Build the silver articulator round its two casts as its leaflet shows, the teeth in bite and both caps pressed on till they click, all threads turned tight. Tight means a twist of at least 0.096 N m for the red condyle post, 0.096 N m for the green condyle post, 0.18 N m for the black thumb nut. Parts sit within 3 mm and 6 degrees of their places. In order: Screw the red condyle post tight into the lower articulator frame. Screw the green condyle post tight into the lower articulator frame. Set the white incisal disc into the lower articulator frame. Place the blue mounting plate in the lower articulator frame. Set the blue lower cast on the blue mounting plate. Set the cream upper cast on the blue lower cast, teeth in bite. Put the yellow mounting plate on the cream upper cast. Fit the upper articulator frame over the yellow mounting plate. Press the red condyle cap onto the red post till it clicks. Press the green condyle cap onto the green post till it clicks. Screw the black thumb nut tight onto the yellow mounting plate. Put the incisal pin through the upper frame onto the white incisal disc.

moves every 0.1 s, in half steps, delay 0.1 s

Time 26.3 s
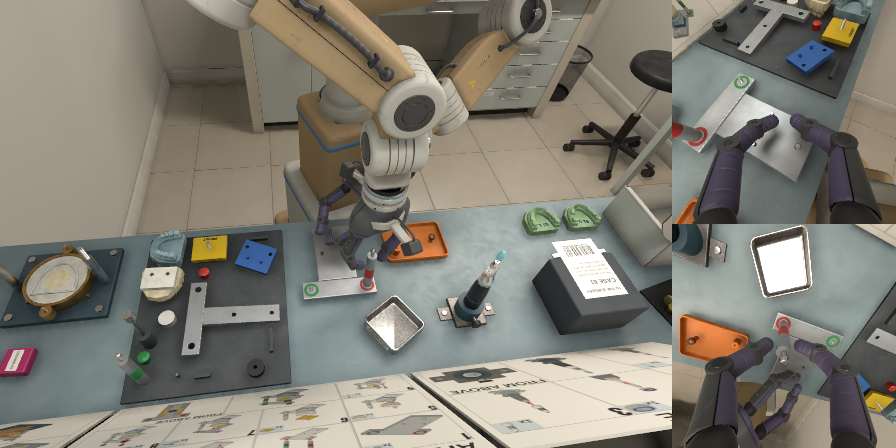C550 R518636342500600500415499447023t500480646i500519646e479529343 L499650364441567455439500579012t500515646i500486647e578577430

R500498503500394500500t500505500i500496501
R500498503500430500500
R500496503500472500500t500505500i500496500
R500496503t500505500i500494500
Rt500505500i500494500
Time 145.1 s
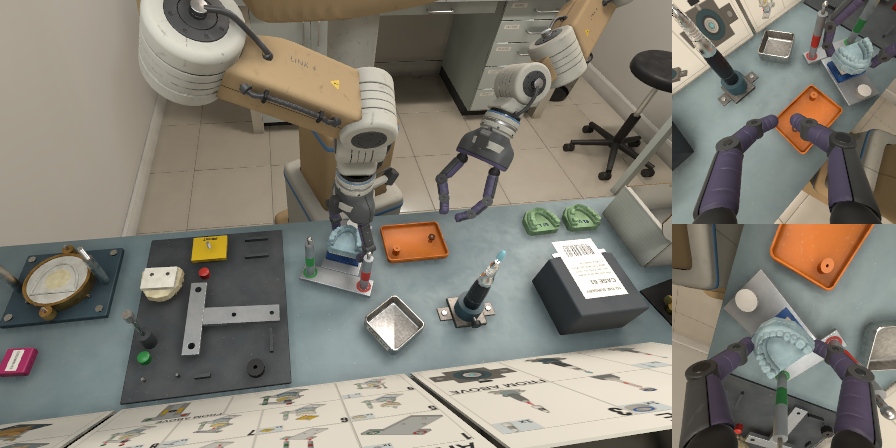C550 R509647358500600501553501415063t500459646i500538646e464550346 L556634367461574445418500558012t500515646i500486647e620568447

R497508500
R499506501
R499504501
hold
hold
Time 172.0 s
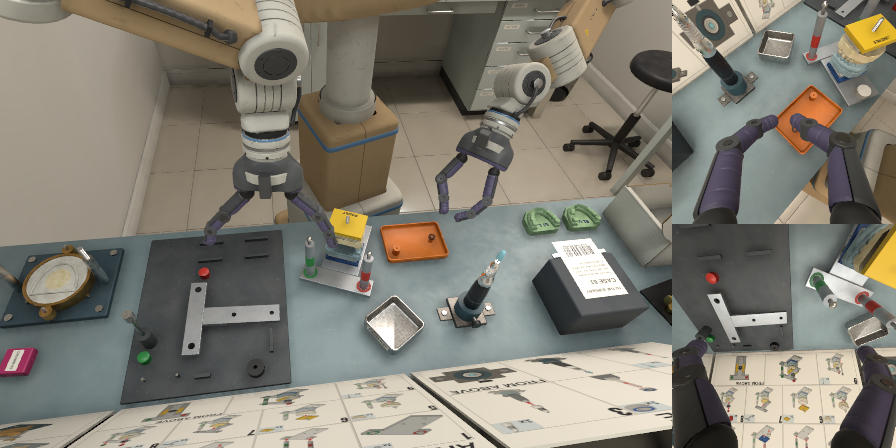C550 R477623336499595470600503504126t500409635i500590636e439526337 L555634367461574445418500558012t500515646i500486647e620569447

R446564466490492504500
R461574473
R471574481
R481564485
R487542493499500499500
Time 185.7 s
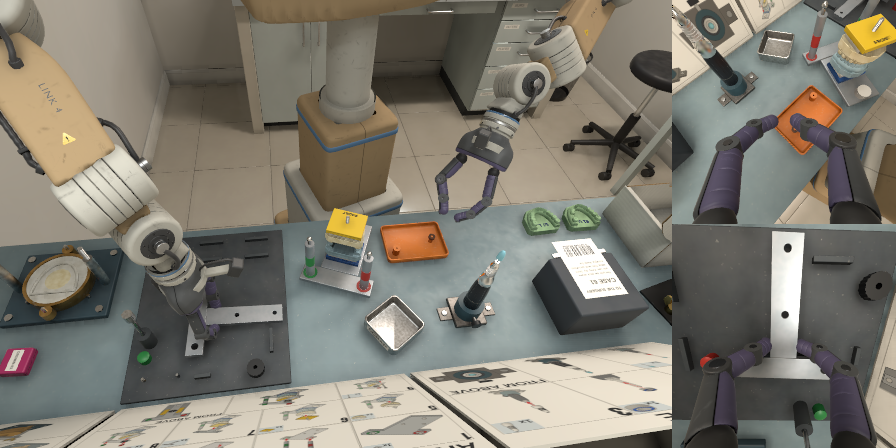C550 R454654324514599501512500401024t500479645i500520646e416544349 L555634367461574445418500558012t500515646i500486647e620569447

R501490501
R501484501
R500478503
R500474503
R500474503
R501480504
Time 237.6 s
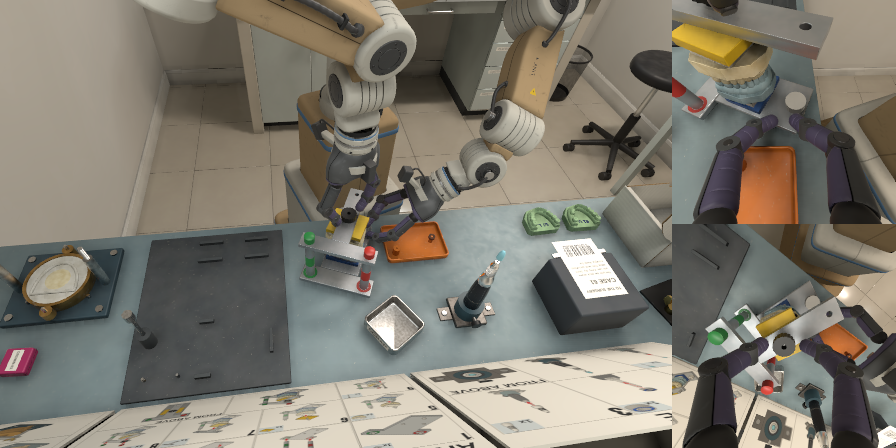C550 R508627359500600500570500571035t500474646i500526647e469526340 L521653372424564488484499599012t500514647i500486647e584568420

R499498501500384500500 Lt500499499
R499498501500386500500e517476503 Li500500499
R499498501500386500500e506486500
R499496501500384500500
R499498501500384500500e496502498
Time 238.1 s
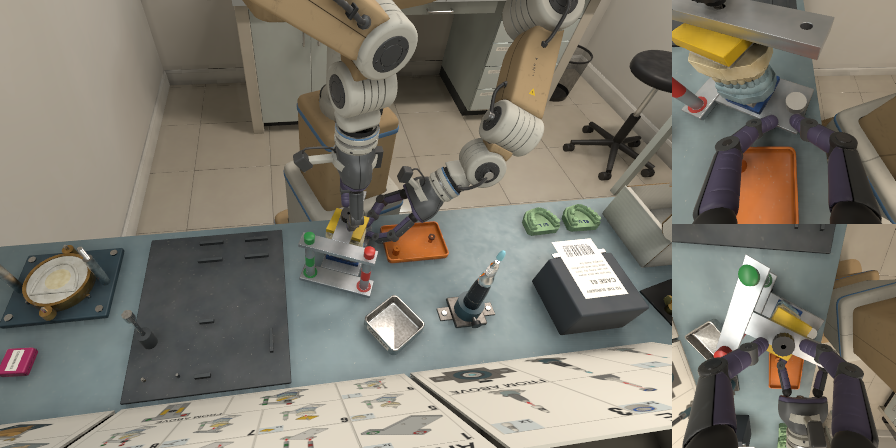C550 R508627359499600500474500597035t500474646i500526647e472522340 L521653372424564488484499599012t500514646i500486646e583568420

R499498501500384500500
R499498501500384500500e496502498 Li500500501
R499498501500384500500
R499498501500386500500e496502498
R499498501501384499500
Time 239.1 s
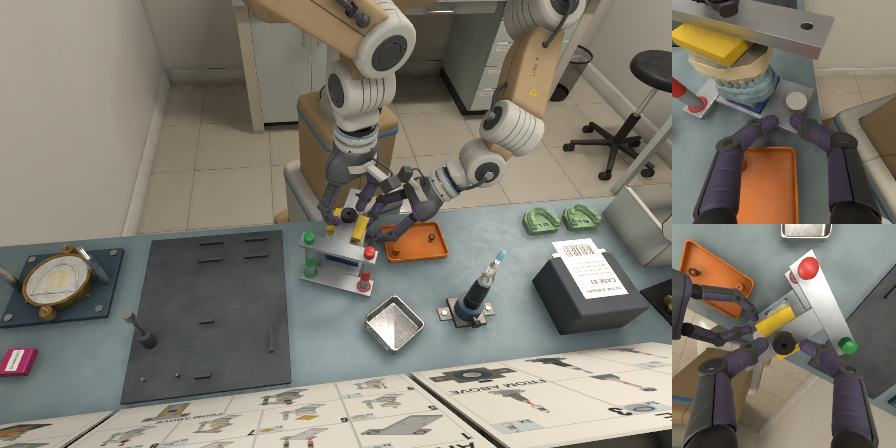C550 R508627359500600500428500431035t500474646i500526647e473522340 L521653371424564488483499599012t500515646i500486646e584568420

R499498501500384500500
R500498500500384500500
R499498501500394500500t500504500i500495500 Lt500499500
R497498500500432500500
R499498501500472500500t500504500i500495500
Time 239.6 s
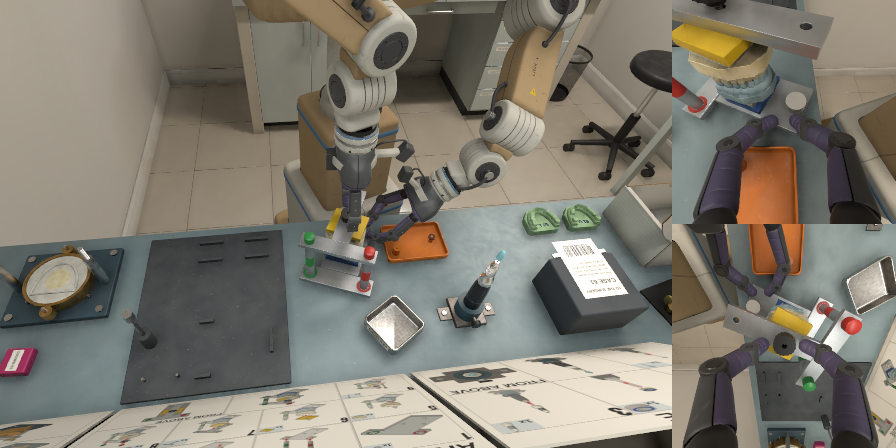C550 R509627359500600500518500402031t500476646i500524647e475518341 L521653372424564488484499599012t500514646i500486647e584568420

R499498501500494500500t500504500i500495500
Rt500504500i500495500
Rt500504500i500499500
Rt500501500i500498499
Rt500505498i500490496
Rt500510496i500481493
Rt500513495i500478491
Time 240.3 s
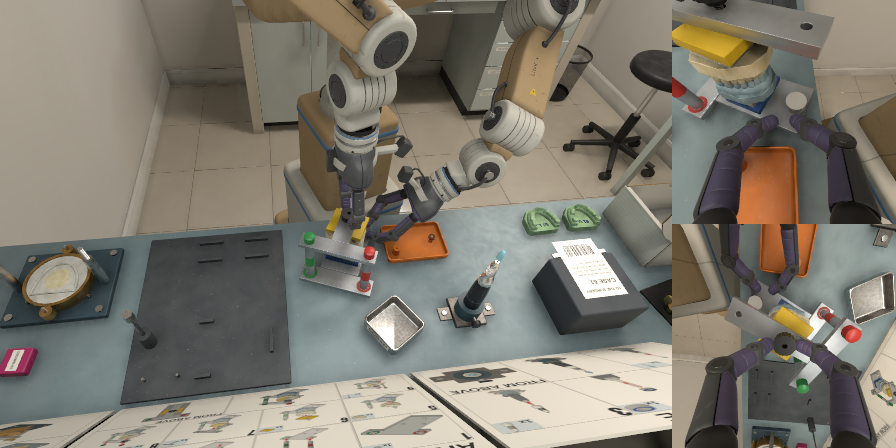C550 R509627359500600500523500403021t500481646i500519646e476518341 L521653372424564488484499599012t500515646i500486647e584568420

hold
Rt500513495
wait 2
R499500501500546500500
R499500501500592500500
R499500501500614500500 Lt500499499
R499500501500616500500
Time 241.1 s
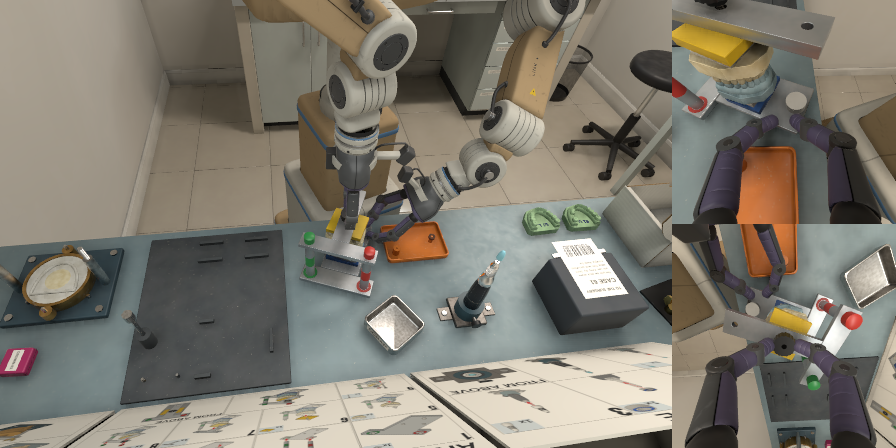C550 R509627359500600500492500400020t500482645i500518646e474520341 L521653372424564488483499599012t500515646i500486647e584568420

R499500501500616500500
R499500501500614500500 Lt500498500
R499500501500616500500
R499500501499616501500e492520500
R499500501499616501500
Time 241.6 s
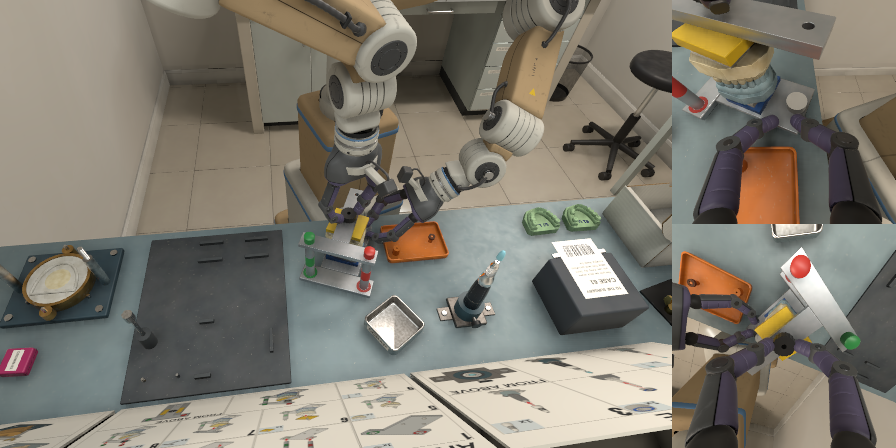C550 R509628359500600500410500456020t500482645i500518646e470526340 L521653371424564487483500599012t500515646i500487646e584568420

R499500501499614501500
R499500501500614500500
R499500501500616500500 Lt500497501
R497500500500614500500
R497500500499618501500e494516503 Li500499501
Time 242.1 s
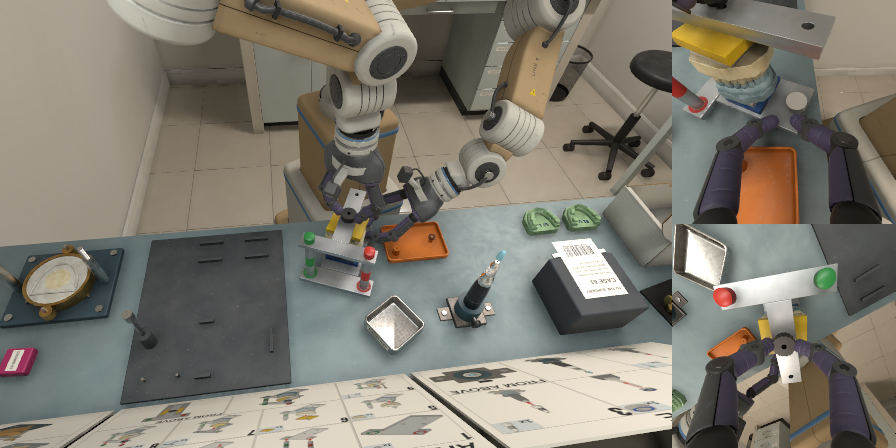C550 R509628359500600500416500555020t500482645i500518646e467532340 L521653371424564488483500599012t500515646i500486646e584568420

R499500501499618501500 Lt500498500
R499500501500618500500e500500500 Li500499500
R497500500500616500500
R497500500500616500500e500500500
R499500501500614500500e500500500
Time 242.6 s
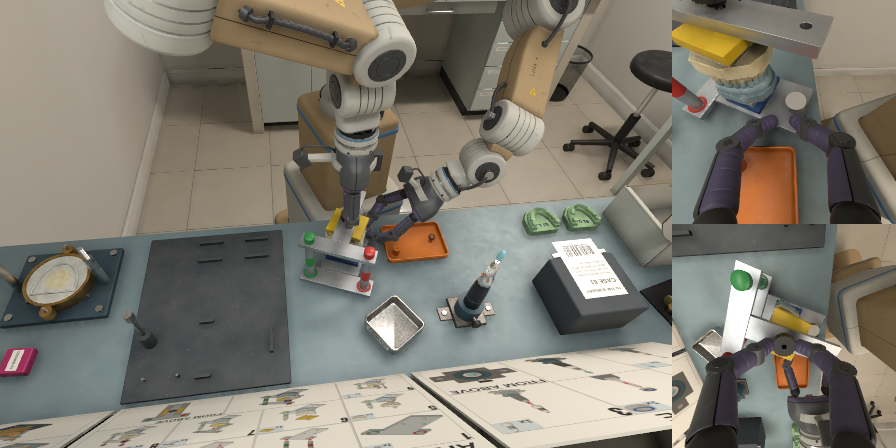C550 R509628359500600500506500600020t500482645i500518646e465534340 L521653372424564488484499599012t500514646i500486647e583568420

R499500501500614500500e500500500 Lt500499500
R497500503500614500500e500500500
R497500503500616500500
R497500503500614500500e497502500
R497500500500614500500e500498500 Lt500499500i500500501e497502500
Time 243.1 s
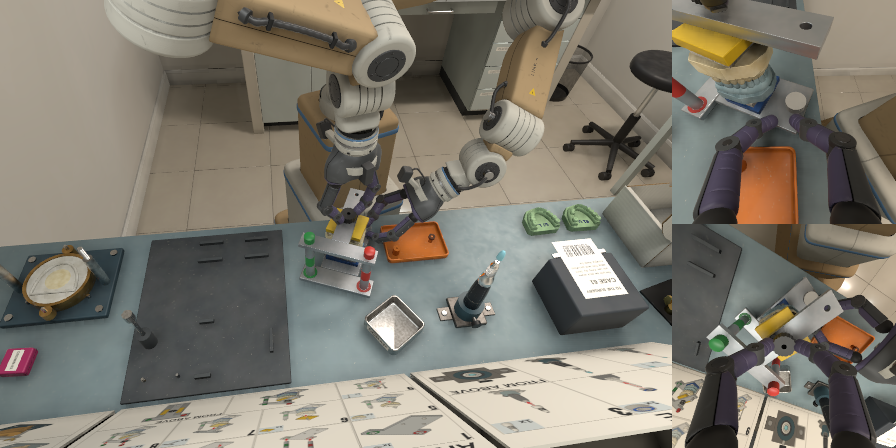C550 R509628359500600500589500546020t500482645i500518646e465535340 L521653372424564488484499599012t500514646i500486647e583568420

R499500501500616500500e500500500
R497500503500618500500e499498499 Lt500499500
R497500503500618500500
R499500501500608500500t500510496i500485495 Li500499500
R499500501500568500500t500503499i500495499
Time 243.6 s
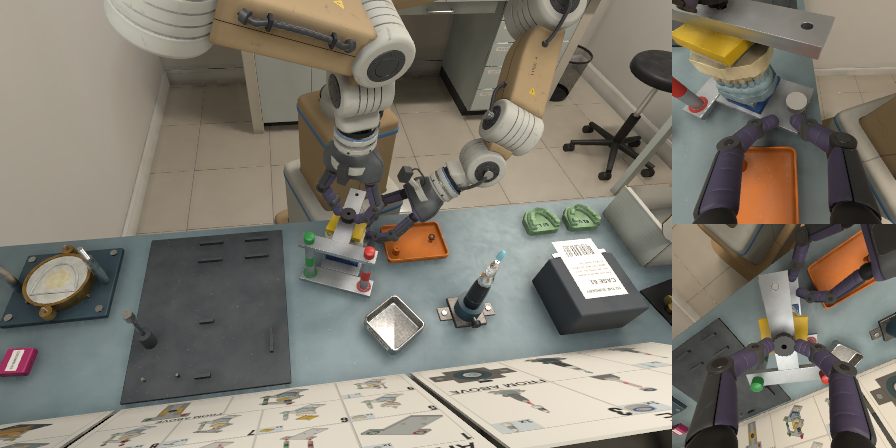C550 R508628359500600500584500446020t500482645i500518646e465535340 L521653371424564488483500599012t500515646i500486647e584568420

Rt500499500i500501500
Rt500497500i500503500
Rt500495500i500505500
R499498501
hold
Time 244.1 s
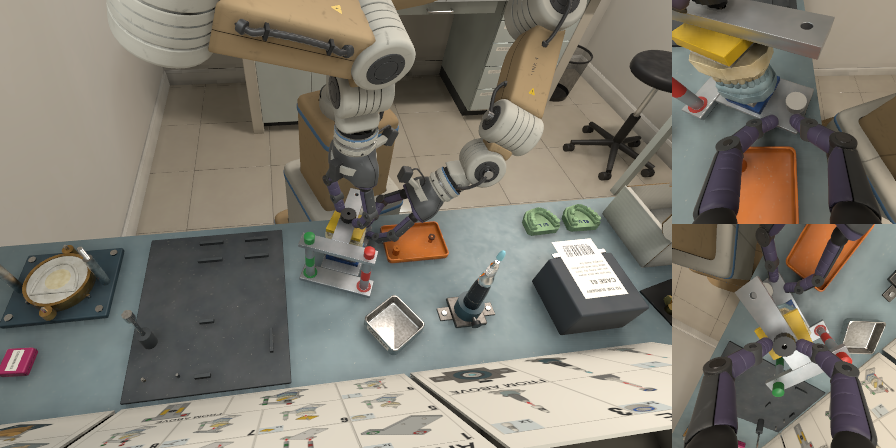C550 R508628359500600500564500424027t500478645i500521646e464537341 L521653372424564488483499599012t500515646i500486646e584568420

Rt500498500
R499498501500492500500i500501500e504492499
R499496501500454500500i500501500e506486497
R501494501500412500500
R501494501500390500500
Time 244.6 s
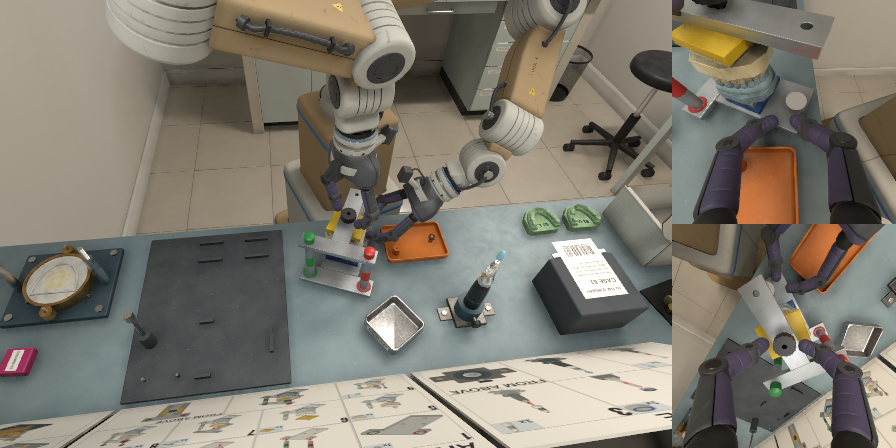C550 R508628359500600500574500432033t500475645i500525646e465535340 L521653372424564488484499599012t500515646i500486646e584568420

R499496501501386499500e511476497
R497498503501384499500
R497498500500382500500
R499498501500386500500
R499498501500386500500e514478500
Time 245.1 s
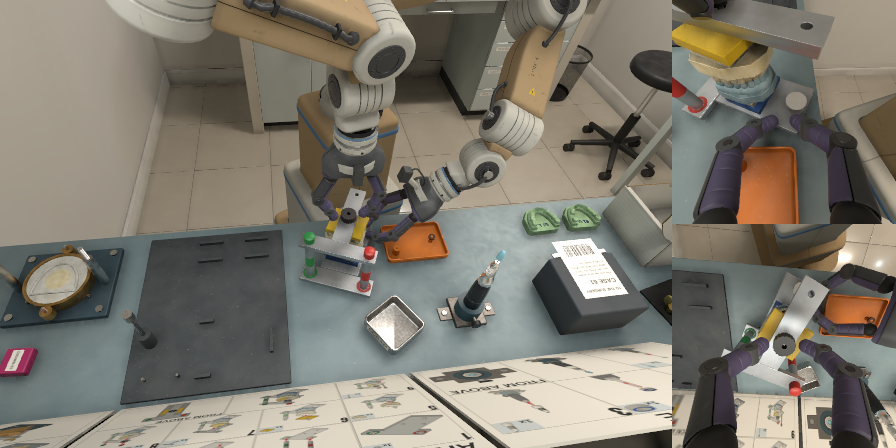C550 R508627359500600500596500528034t500475645i500525646e467530340 L521653372424564488484499599012t500515646i500486646e584568420

R500498500500382500500
R499498501500382500500
R499498501500384500500
R499498501500384500500e516474502
R499498501501384499500
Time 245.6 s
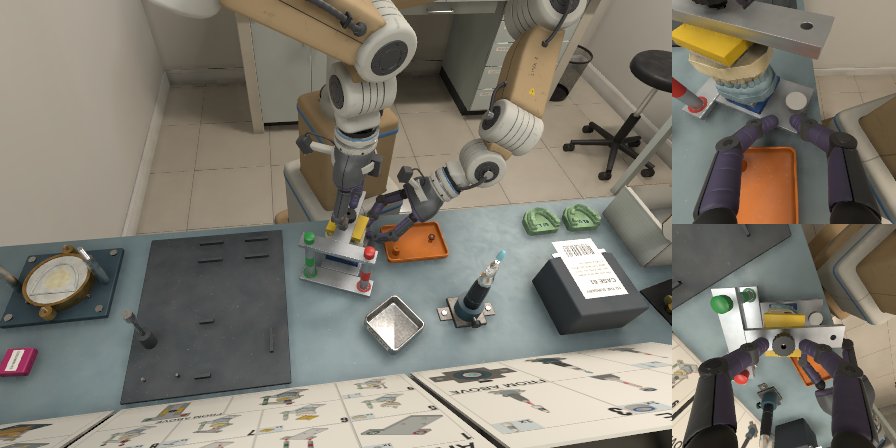C550 R508628359500600500526500597034t500475645i500525646e471525340 L521653372424564488484499599012t500515646i500486646e584568420

R499496501501386499500e503490500
R499496501500386500500
R499498501500384500500e501506501
R499498501500382500500
R499498501500384500500e497508500
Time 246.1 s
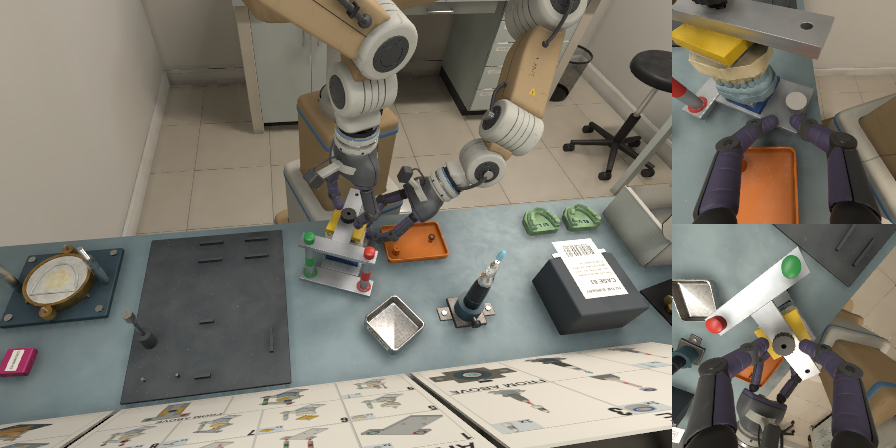C550 R509627359499600500430499571034t500475645i500525646e473522340 L521653372424564488484499599012t500515646i500486646e584568420

R499498501499384499500 Li500500501
R499498501499384499500e496502498
R499498501500382500500
R499498501500384500500e496502498 Li500499501
R499498501500386500500
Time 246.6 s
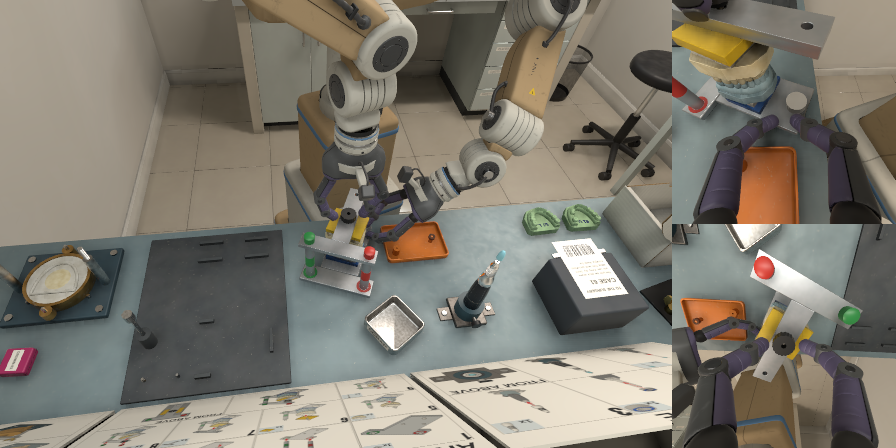C550 R508627359499600500403499475034t500475645i500525646e473522340 L521653371424564488483500599012t500515646i500486647e584568420

R499498501500384500500e497506500
R500498500500386500500
R499498501501384499500
R499498501501386499500
R499498501500394500500t500504500i500495500
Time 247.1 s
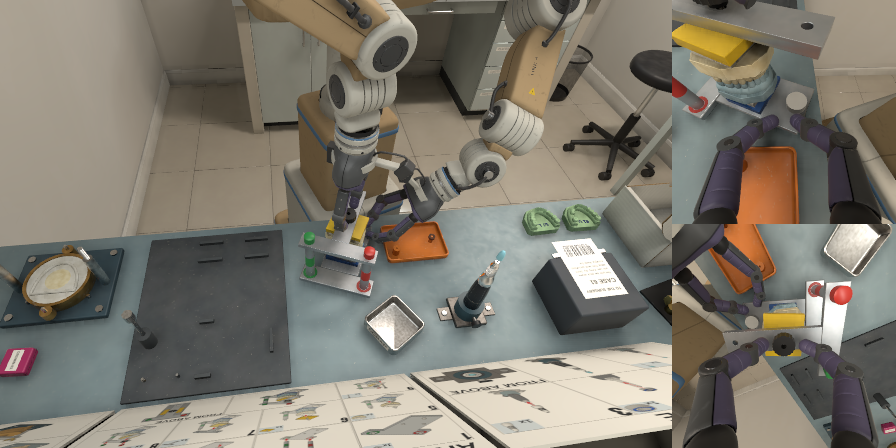C550 R508628359500600500473500404034t500475645i500525646e473521340 L521653371424564488483500599012t500515646i500487647e584568420

R499498501500428500500 Lt500498500i500498500
hold
R499498501t500504500i500495500
Ri500495500
Rt500501501i500500501
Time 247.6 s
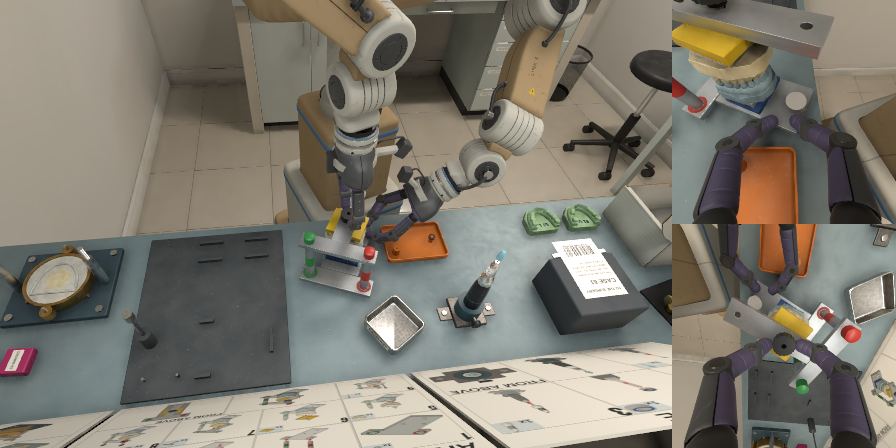C550 R509627359500600500523500403023t500480646i500520647e475518341 L521653372424564488484499599012t500514646i500486646e584568420

Rt500503499i500493498 Li500499501
Rt500509497i500485494
Rt500513495i500479491
Rt500513495 Lt500498501
Rt500514495i500479492
Ri500480492
Lt500499500
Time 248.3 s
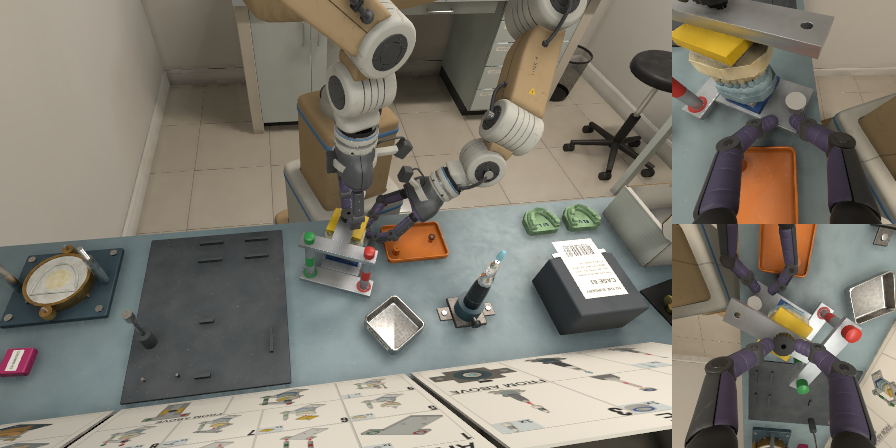C550 R509628359500600500523500403020t500481646i500518646e475518341 L521653372424564488484499599012t500514646i500486647e584568420

R499498501500506500500
R499500501500546500500
R499502501500588500500
R497502500500610500500 Li500499500
R499500501500616500500
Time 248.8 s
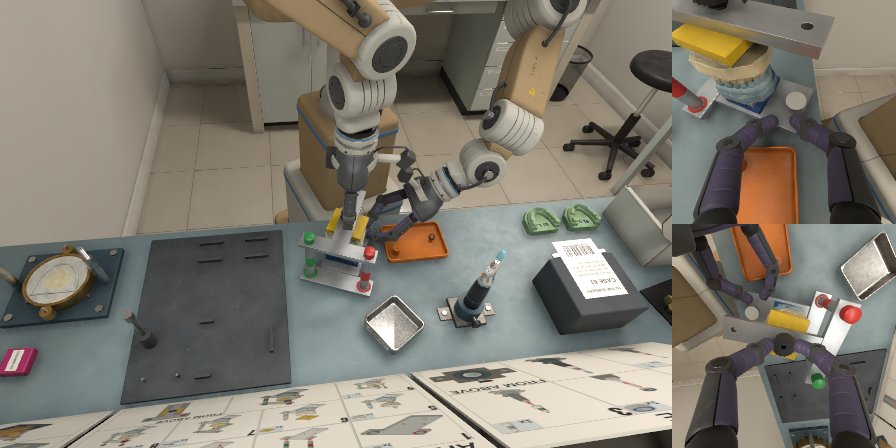C550 R509628359500600500482500402020t500481645i500518646e474520340 L521653372424564488484499599012t500514646i500486647e584568420

R499500501499618501500 Lt500499500
R499500501499616501500
R499500501500616500500
R499500501500616500500e489522500
R499500501500618500500
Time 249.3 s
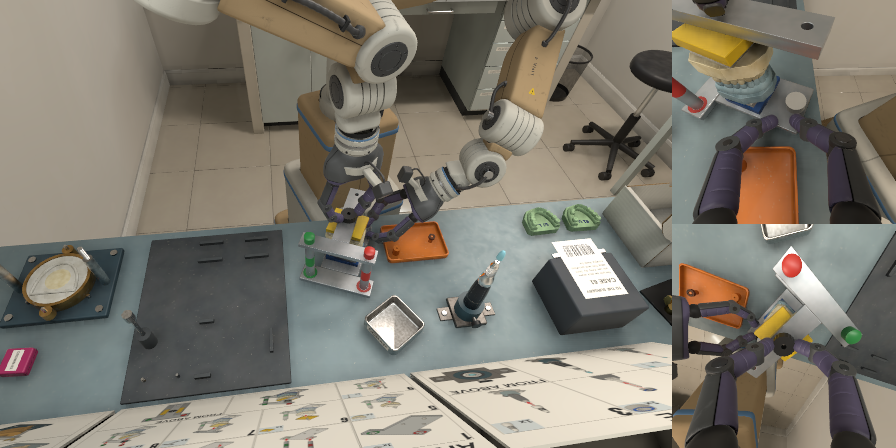C550 R509628359500600500406500465020t500481645i500518646e470527340 L521653372424564488484499599012t500514646i500486647e584568420

R499500501499616501500
R499500501499616501500
R499500501500618500500
R499500501500616500500e491518503
R499500501500616500500 Lt500499500
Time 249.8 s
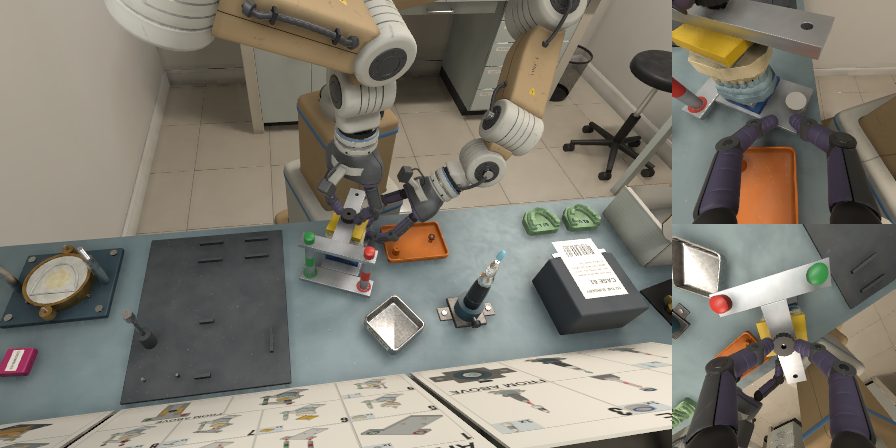C550 R509628359500600501423500564020t500481645i500518646e466532340 L521653372424564488484499599012t500514646i500486647e584568420

R499500501499616501500e499508501 Lt500499500i500500501
R499500501500618500500e500502500 Lt500499500
R499500501500614500500 Lt500499500
R499500501500614500500e500500500 Lt500499500
R497500503500616500500 Lt500499500i500499500
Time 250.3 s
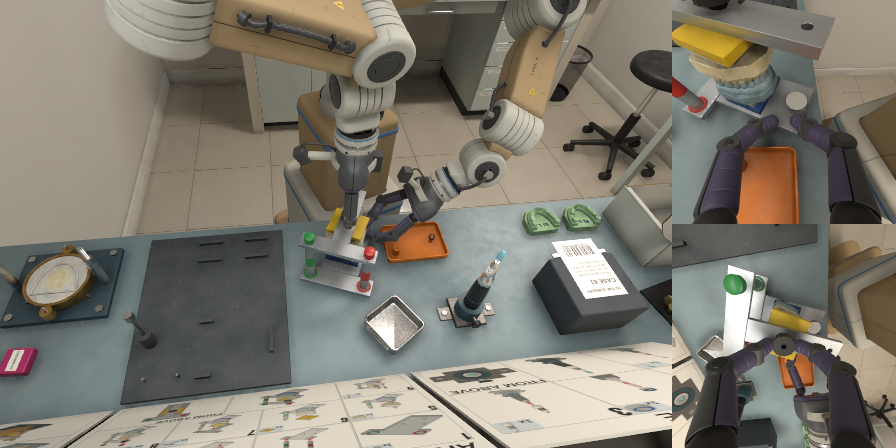C550 R509628359500600500515500599020t500481645i500518646e465535340 L521653371424564488483500599012t500515646i500486647e584568420

R499500501500616500500e503498500 Lt500499500
R499500501501616501500e503498500
R499500501500616500500e500500500
R497500503500616500500e500498500
R499500501500616500500
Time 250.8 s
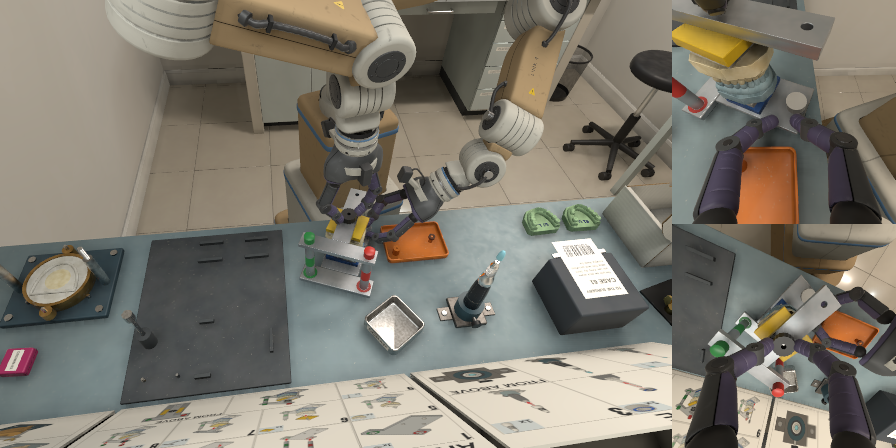C550 R509628359500600500593500536020t500481645i500518646e465535340 L521653371424564488483499599012t500515646i500486646e584568420

R499500501500614500500e499498499
R497500500500616500500e499500499
R499500501500614500500 Li500499501
R497500503500610500500t500510496i500485494
R499500501500570500500t500503499i500495499
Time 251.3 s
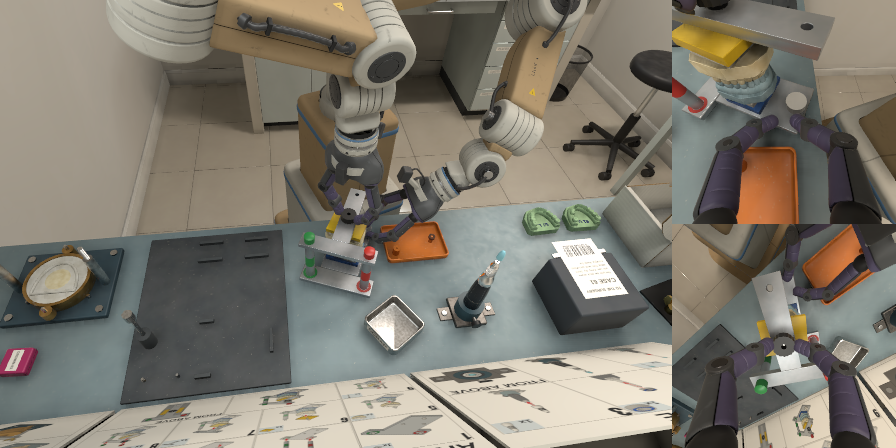C550 R509628359500600500579500439020t500481645i500518646e465535340 L521653371424564488483499599012t500515646i500486646e584568420

R499500501500526500500t500499500i500501500
R499500501500504500500t500497500i500503500 Lt500499501
Rt500495500i500505500
Rt500494500i500506500
Rt500496500
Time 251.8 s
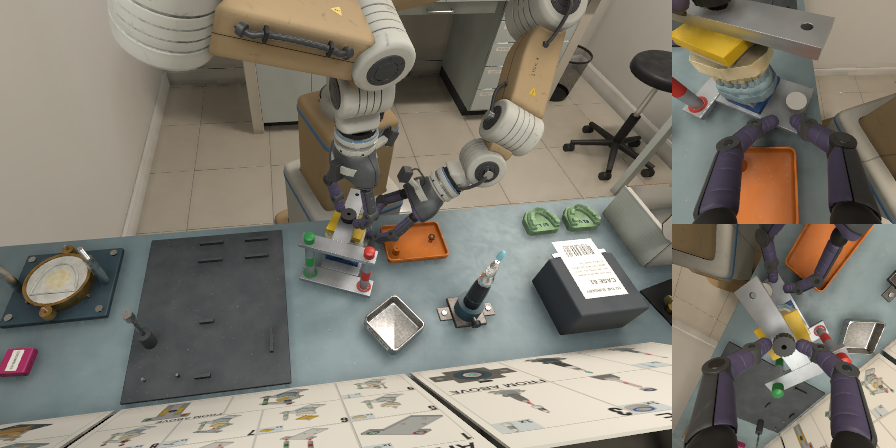C550 R509628359500600500564500423029t500477646i500522646e464537341 L521653371424564488483499599012t500515646i500486647e585568420

Ri500502500
R499498501500492500500 Lt500499500
R499496501500454500500e506484497
R499494501500412500500
R499494501500390500500
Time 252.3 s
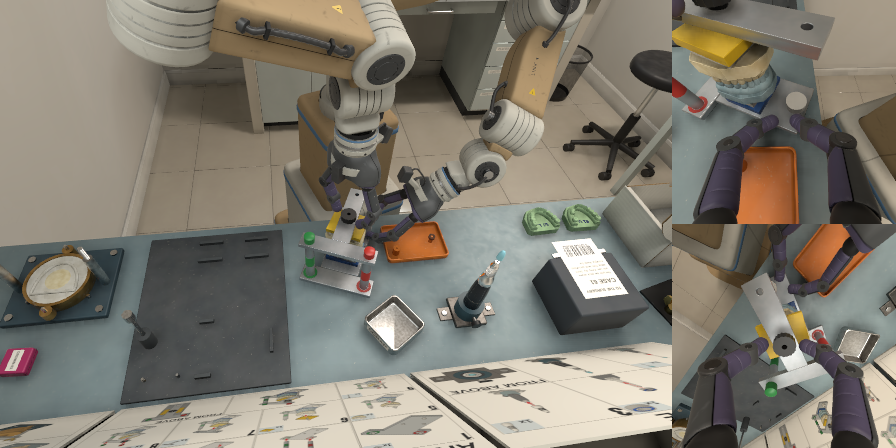C550 R509628359500600500579500439035t500474646i500525646e465536340 L521653371424564488484499599012t500515646i500486647e584568420

R499496501500384500500
R499498501500384500500e507478496
R499498501501386499500 Li500498500
R499498501501386499500
R499498501500384500500e513476499
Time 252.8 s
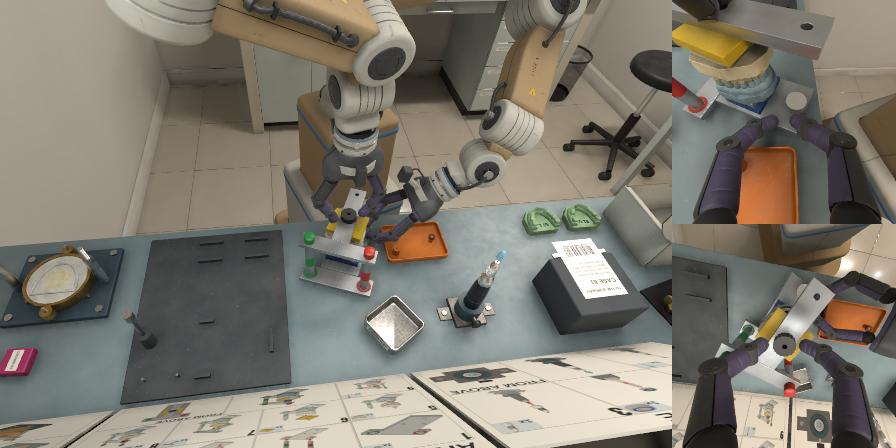C550 R508628359500600500593500537035t500474646i500525647e467531340 L521653371424564488483499599012t500515646i500486647e584568420

R499498501500386500500
R499496501500384500500
R499498501500386500500 Li500499501
R499498501500386500500e520476503
R499498501500386500500
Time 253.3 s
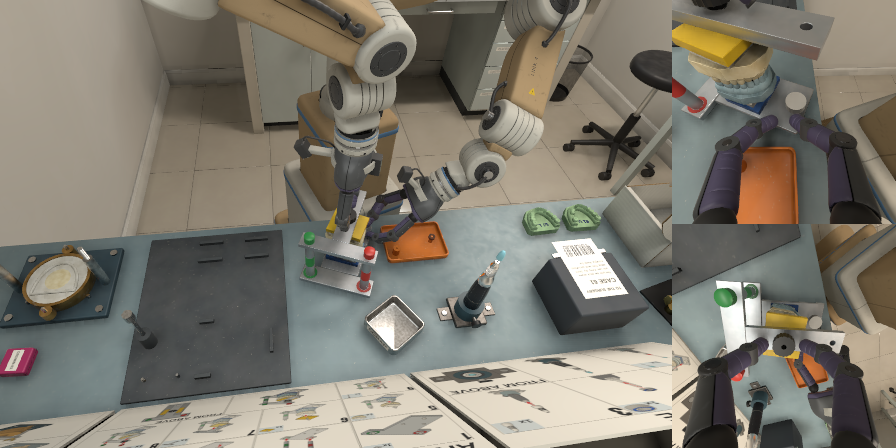C550 R508628359500600500515500599035t500474646i500525647e470526340 L521653372424564488484499599012t500514646i500486646e584568420

R499498501500386500500e510486502
R499498501500382500500
R500498503501384499500e500498500
R499498501500384500500e496500498
R497498500499388499500e497506500 Lt500499501
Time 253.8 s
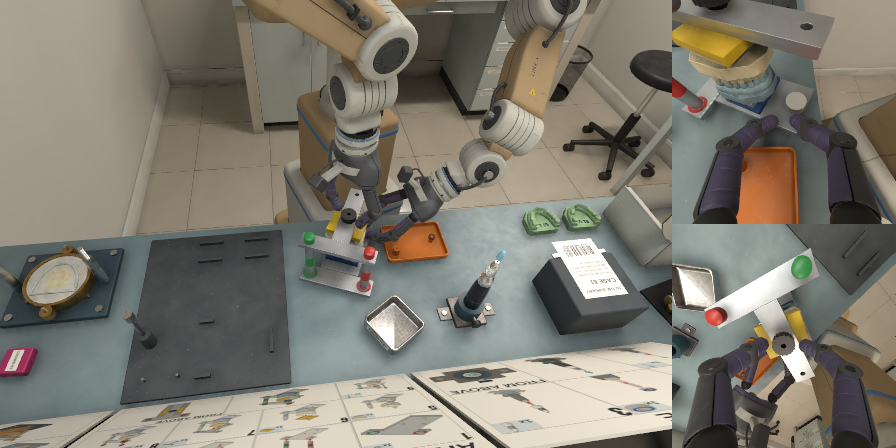C550 R509628359499600501423499563035t500474646i500525647e473522340 L521653372424564488483499599012t500514646i500486647e584568420

R499498501499384499500e496502498 Li500499501
R499498501500386500500e496502498
R499498501500384500500
R499498501500384500500e504498502
R499498501500386500500e496502498
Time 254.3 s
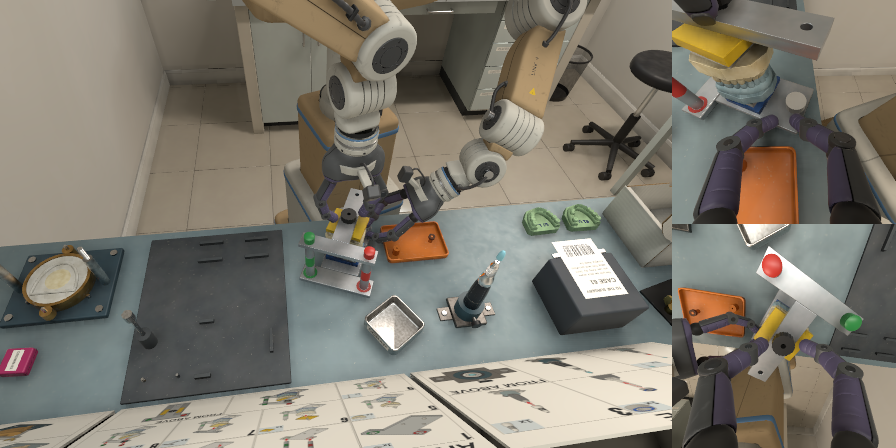C550 R508628359500600500406500466035t500474646i500525647e473522340 L521653372424564488484499599012t500514646i500486647e584568420

R499498501500384500500 Li500499500
R499498501500384500500e496500498
R499498501500384500500
R497498500500386500500 Lt500500499
R499498501500392500500t500504500i500495500
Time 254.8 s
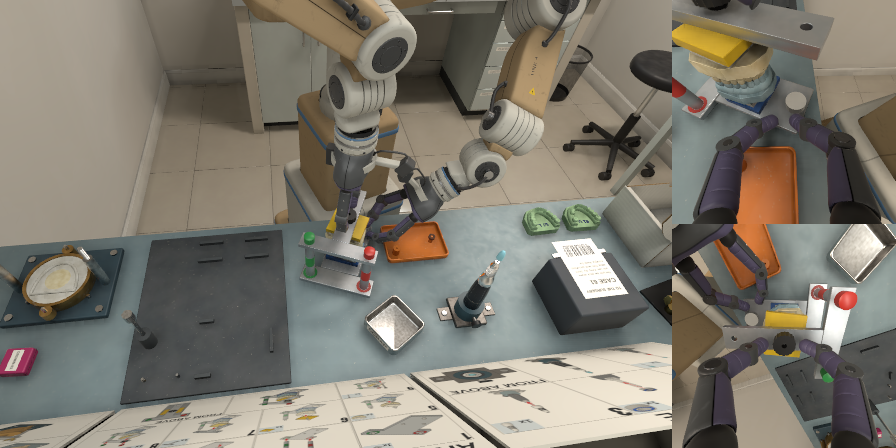C550 R508628359500600500482499402035t500474646i500525647e473522340 L521653372424564488484499599012t500514646i500486647e584568420

R500496500501430499500
R499498501i500495500
R499498501500496500500t500504500i500495500 Lt500499501
Ri500495500
Rt500504501i500501500
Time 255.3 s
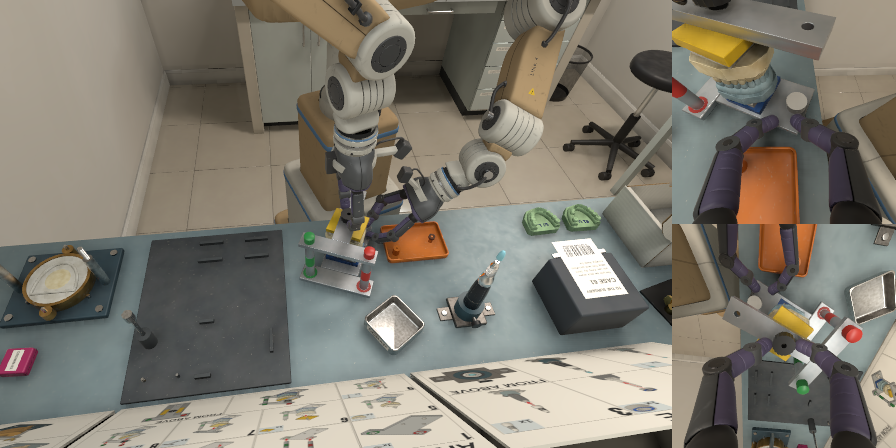C550 R508628359500600500523500403025t500479646i500520647e474519341 L521653371424564488483500599012t500515646i500486646e584568420

R499498501500500500500t500502499i500495498
Rt500507497i500487495
Rt500512495i500478492
Rt500513495i500479492 Li500499501
Rt500513495
Ri500480492
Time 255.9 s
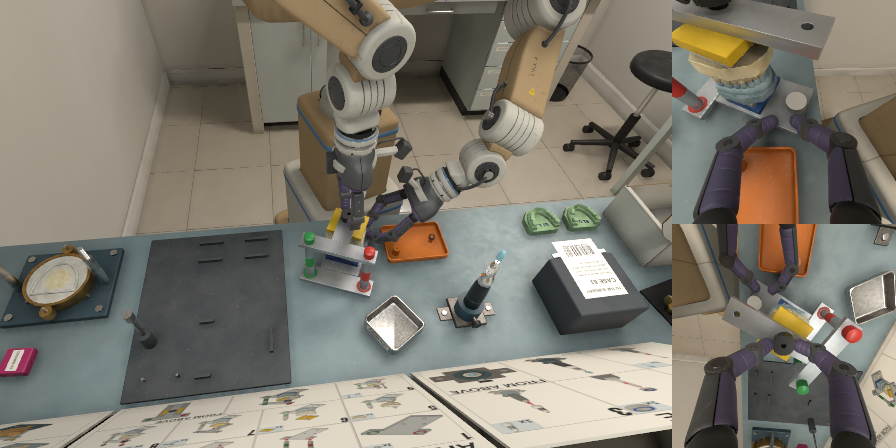C550 R508628359500600500523500403021t500480645i500518646e475519341 L521653371424564488483499599012t500515646i500486646e584568420

Lt500499501
hold
hold
R499500501500546500500
R499500501500592500500
R499500501500616500500
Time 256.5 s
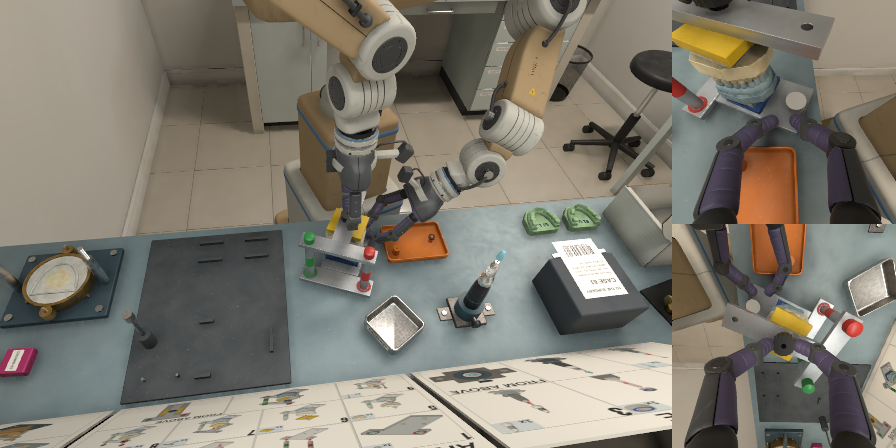C550 R508628359500600500502500400021t500481645i500518646e474520341 L521653372424564488484499599012t500514646i500486647e584568420

R499500501500616500500
R500500503500614500500
R500500503500616500500
R499500501499616501500
R499500501499616501500
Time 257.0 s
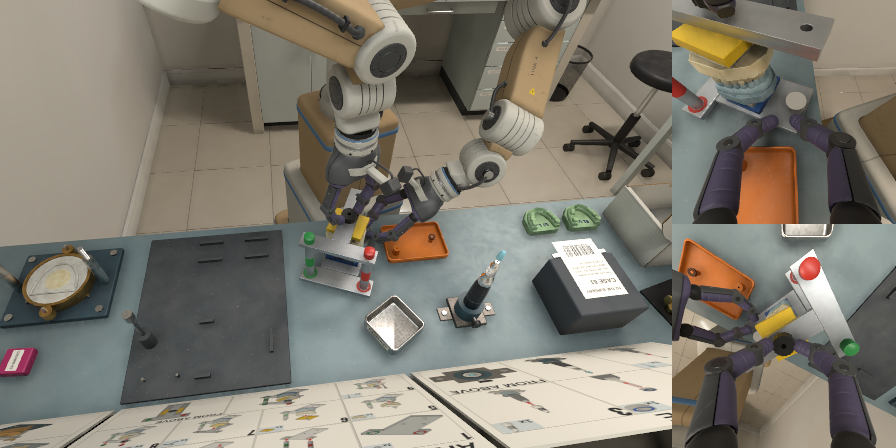C550 R508628359500600500415500447020t500481645i500518646e470526340 L521653372424564488484499599012t500514646i500486647e584568420

R500500503500614500500e493518501
R499500501500616500500
R499500501500616500500 Lt500500499i500499500
R499500501499614501500
R499500501499618501500
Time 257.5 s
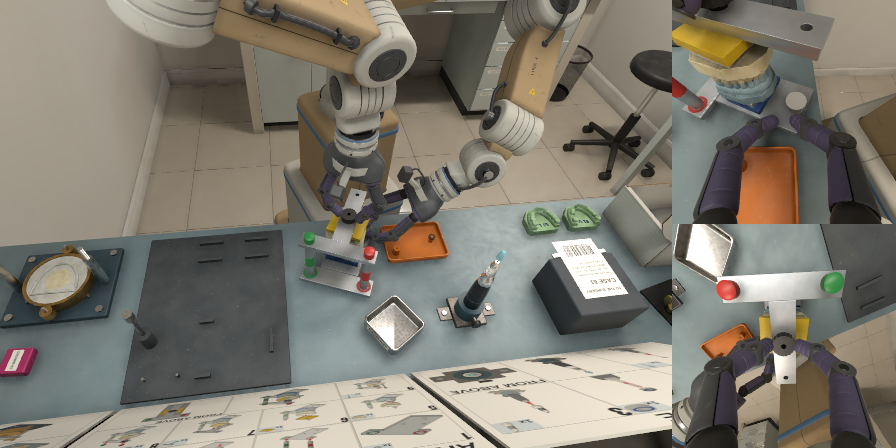C550 R509628359500600500412500547020t500481645i500518646e467532340 L521653371424564488483499599012t500515646i500486647e584568420

R499500501500614500500e494516503 Lt500499500
R499500501500614500500e500500500 Lt500499501i500498501
R499500501500614500500
R499500501500614500500e503498500
R497500500500614500500 Lt500499501
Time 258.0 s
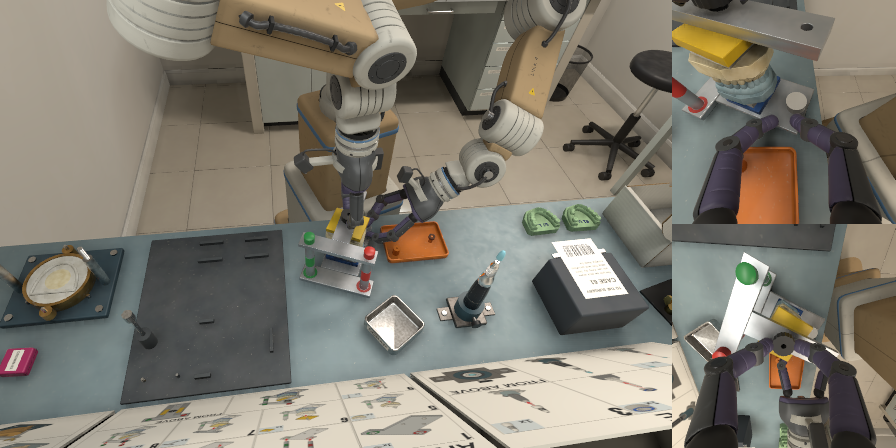C550 R509628359500600500495500600020t500481645i500518646e465535340 L521653371424564488483500599012t500515646i500486646e584568420

R497500500500616500500e500500500
R499500501500614500500e503498500
R499500501500614500500
R499500501500616500500e500500500
R496500501500614500500
